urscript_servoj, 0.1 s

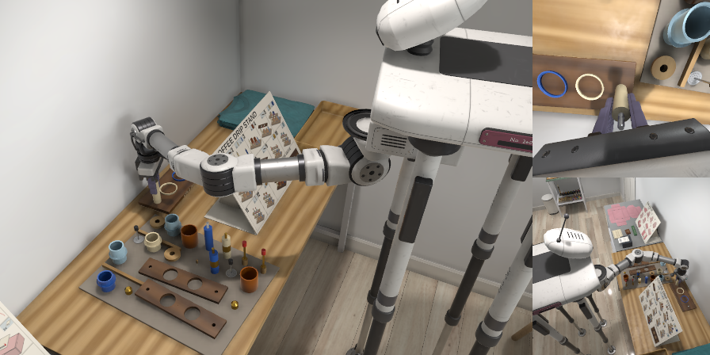R joints -27 86 97 63 91 82 133, 882 -56 83, 0 0 -100, -18 98 0, 24. Torso joints 685. Base. Camera 217 1004 1126, 20 -74 -64, -96 -28 1
servoj([-0.4665, 1.4986, 1.6850, 1.1061, 1.5822, 1.4384, 2.3164])
rq_move(200)
set_torso([0.685])
set_base([0.000, 0.000, 0.0000])

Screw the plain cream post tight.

servoj([-0.4692, 1.5010, 1.6905, 1.1138, 1.5798, 1.4350, 2.7563])
rq_move(255)
set_base([0.000, 0.000, 0.0001])
